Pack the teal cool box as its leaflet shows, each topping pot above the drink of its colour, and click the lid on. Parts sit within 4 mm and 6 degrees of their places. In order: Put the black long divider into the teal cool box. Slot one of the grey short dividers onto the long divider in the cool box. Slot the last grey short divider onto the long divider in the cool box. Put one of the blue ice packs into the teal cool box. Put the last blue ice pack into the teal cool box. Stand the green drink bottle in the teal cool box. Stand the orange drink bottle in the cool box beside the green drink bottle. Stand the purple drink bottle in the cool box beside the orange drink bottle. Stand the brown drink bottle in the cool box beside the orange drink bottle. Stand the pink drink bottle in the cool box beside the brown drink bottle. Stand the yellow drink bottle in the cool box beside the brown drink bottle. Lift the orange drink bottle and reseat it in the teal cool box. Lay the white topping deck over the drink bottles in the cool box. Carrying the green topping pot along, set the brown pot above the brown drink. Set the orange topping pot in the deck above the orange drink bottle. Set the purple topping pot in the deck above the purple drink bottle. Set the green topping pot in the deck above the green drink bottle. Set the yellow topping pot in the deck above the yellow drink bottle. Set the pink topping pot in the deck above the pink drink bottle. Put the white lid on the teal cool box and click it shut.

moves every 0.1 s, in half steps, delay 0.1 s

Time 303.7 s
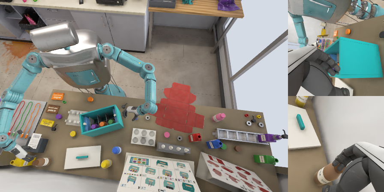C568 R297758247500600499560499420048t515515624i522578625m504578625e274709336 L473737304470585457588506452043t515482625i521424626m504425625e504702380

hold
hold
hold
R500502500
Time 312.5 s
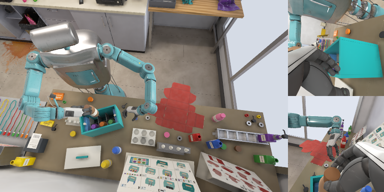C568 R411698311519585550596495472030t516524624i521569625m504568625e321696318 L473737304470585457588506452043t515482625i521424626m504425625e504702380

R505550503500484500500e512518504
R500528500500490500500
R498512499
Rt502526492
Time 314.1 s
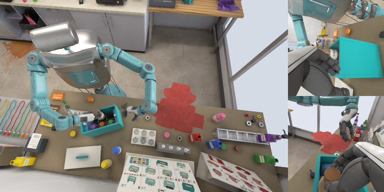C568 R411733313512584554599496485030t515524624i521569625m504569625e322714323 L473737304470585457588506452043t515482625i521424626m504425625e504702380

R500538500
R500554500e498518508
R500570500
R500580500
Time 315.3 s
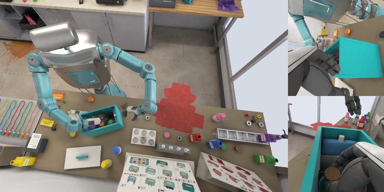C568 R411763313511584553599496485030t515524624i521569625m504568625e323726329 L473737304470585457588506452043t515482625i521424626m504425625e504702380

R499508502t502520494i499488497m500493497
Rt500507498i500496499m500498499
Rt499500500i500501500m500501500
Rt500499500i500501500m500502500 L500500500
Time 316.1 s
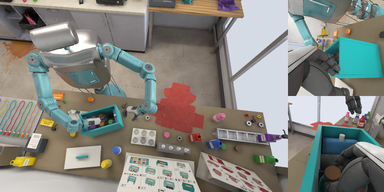C568 R411764313511584553599496485035t516522624i522572625m504571625e323726329 L473737304470585457588506452043t515482625i521424626m504425625e504702380

Rt499498500i500502500
hold
hold
hold
R500478500
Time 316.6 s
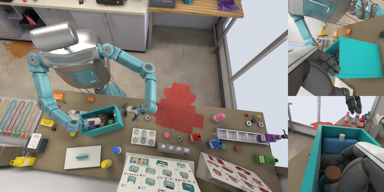C568 R411764313511584553599497485042t515518624i522576625m504575625e323726329 L473737305470585457588506452043t515482625i521424626m504425625e504702380

R500452500
R501426498
R501412498500502500500e489462477
R498404499502508501500
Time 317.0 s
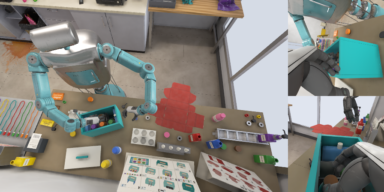C568 R411755313511584553599497485042t515518624i522576625m504575625e322723328 L473737305470585457588506452043t515482625i521424626m504425625e504702380

R494408495503518499500
R486426479501528498500
R475450461501534498500
R464480437501536498500
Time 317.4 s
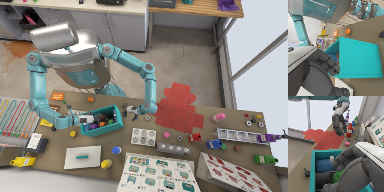C568 R409736310519584551595496470042t515518624i522576625m504575625e317717324 L473736305470585457588506452043t515482625i521424626m504425625e504702380

R457502420501538498500
R452514413500538500500
R450514412500536500500
R450516412500536500500
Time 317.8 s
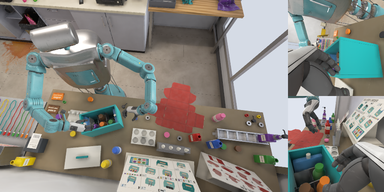C568 R401735293533583544584496446042t515518624i522576625m504575625e308716324 L473737305470585457588506452043t515482625i521424626m504425625e504702380

R453516411501538498500e474494503
R453516411500538500500
R452516413500536500500
R455520421498536499500
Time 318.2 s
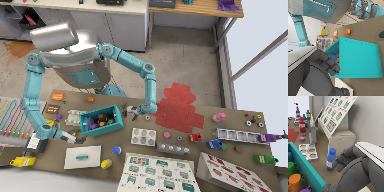C568 R392738277543583536569496428042t515518624i522576625m504575625e303715325 L473736305470585457588506452043t515482625i521424626m504425625e504702380

R463524432498534499500
R475530456500528500500
R488530478500520500500
R496520494
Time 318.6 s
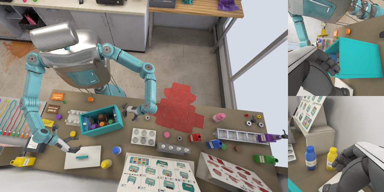C568 R384744262551583525549496413042t515518624i522576625m504575625e301716325 L473737305470585457588506452043t515482625i521424626m504425625e504702380

hold
R500502500
hold
hold
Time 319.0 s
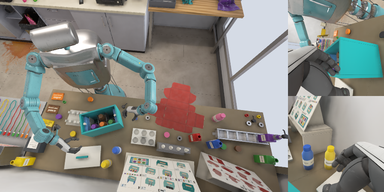C568 R384746261551583523546496412042t515518624i522576625m504575625e301717326 L473737305470585457588506452043t515482625i521424626m504425625e504702380

B500501501
B502505504
B504512509
B505520514
B507526519
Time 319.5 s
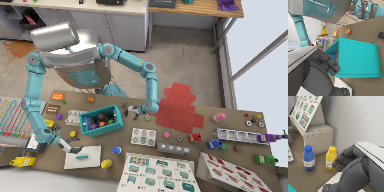C568 R388746261551583523548495412042t515518624i522576625m504575625e305717325 L476736305471585457588506453043t515482625i521424626m504425625e507702381

B509532523
R500500500500502500500 B510538527
B512543530
B513548534
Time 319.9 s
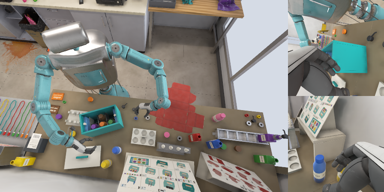C568 R413746261550583527553495415042t515518624i522576625m504575625e325717319 L498736311474585455591506459043t515482625i521424626m504425625e524702389

B514553538
B515557541
B515561543
B516564545
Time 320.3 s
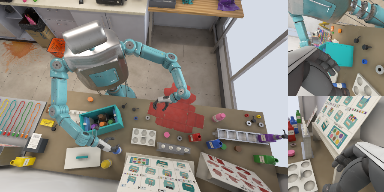C568 R454746264546583532562496422042t515518624i522576625m504575625e360717311 L533737323479585452595506470043t515482625i521424626m504425625e549702403

B517566547
B517567549
B517569549
B517570549
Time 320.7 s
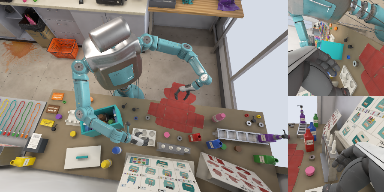C568 R505746275541583538573496432042t515518624i522576625m504575625e405717308 L575737345486585449599506484043t515482625i521424626m504425625e579702426

B517569549
B517568549
B517567548
B516565546
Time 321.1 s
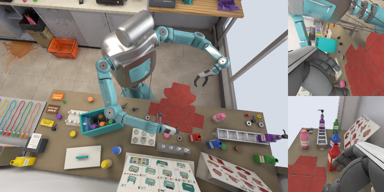C568 R557746294535583544582496443042t515518624i522576625m504575625e453717312 L615737374494585448600506499043t515482625i521424626m504425625e607702455

B516562544
B515559542
B514555540
B513551537
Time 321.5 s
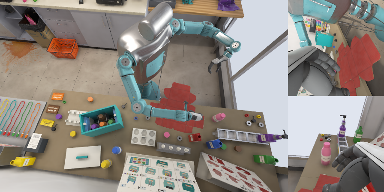C568 R601746318528583549589496455042t515518624i522576625m504575625e495717321 L647737405501585448599507513043t515482625i521424626m504425625e628702484

B512546533
B511540529
B510534525
B508529521
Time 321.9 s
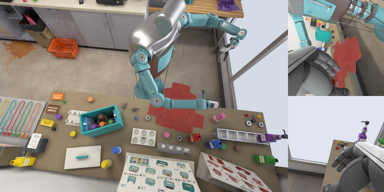C568 R631746340523583551594496465042t515518624i522576625m504575625e525717332 L668737431507585448597507523043t515482625i521424626m504425625e641702508

B506523516
B505516511
B503510507
hold
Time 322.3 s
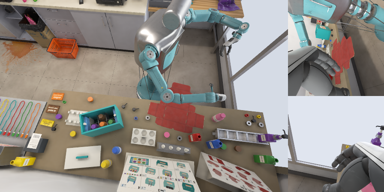C568 R645746351521583552595496469042t515518624i522576625m504575625e540717339 L677737445509585448596507528043t515482625i521424626m504425625e647702521

hold
hold
hold
R502500501
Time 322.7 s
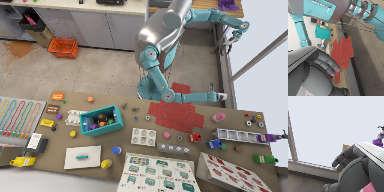C568 R646746353520583552595495470042t515518624i522576625m504575625e542717339 L678737446510585448596506529043t515482625i521424626m504425625e647702522

hold
hold
R502500496500502500500m500501500
R505504482500508500500t500497500i500503500m500503500
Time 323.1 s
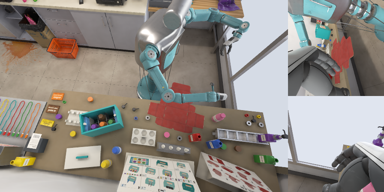C568 R646746353520583552595495470042t515518624i522576625m504575625e542717339 L678737446510585449596506529043t515482625i521424626m504425625e647702522

R510508462500516500500
R517512439500524500500
R524514427501532498500
R525516419501536498500
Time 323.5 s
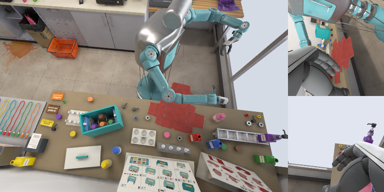C568 R649747344527582550591496458048t515516624i522578625m504578625e542717340 L678737446510585449596506529043t515482625i521424626m504425625e647702522

R526516417500536500500
R526516417500536500500
R526516417498536499500
R524522425498536499500
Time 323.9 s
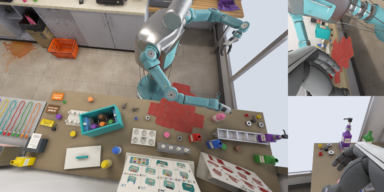C568 R655750328538582543579496438048t515515624i522578625m504578625e547715342 L678737446510585449596506529043t515482625i521424626m504425625e647702522

R520526438499534497500
R513530462499526497500
R505528480498518499500
R503520495
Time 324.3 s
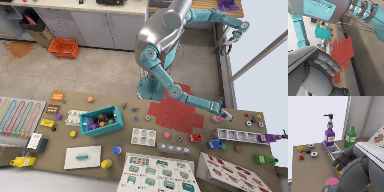C568 R659756315548582532562495421048t515515624i522578625m504578625e553713346 L678737446510585449596506529043t515482625i521424626m504425625e647702522

R501508498500504500500
hold
hold
R497516501
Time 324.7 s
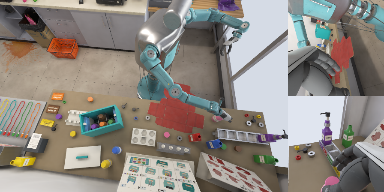C568 R659758314549582531559495420048t515515624i522578625m504578625e554714347 L678737446510585449596506529043t515482625i521424626m504425625e647702522

R496532500
R497538501
R500532500
R500518500
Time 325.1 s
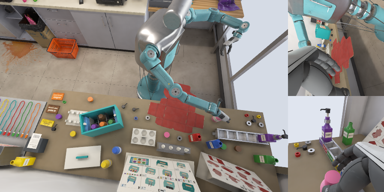C568 R659764315549582531559495420048t515515624i522578625m504578625e555716348 L678737446510585449596506529043t515482625i521424626m504425625e647702522

hold
R500500500
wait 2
Rt500506500i499495500m500496500
hold
Rt500506500i500495500m500496500
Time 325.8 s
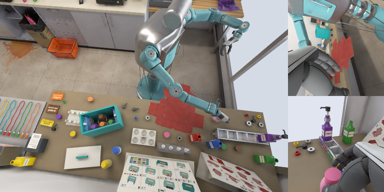C568 R659766314549582531559495420048t515515624i522578625m504578625e556716350 L678737446510585449596506529043t515482625i521424626m504425625e647702522

Rt500505500i500496500m500496500
Rt500504500i500496500m500496500
Rt500504500i500496500m500496500
Rt500499500i500501500m500496500
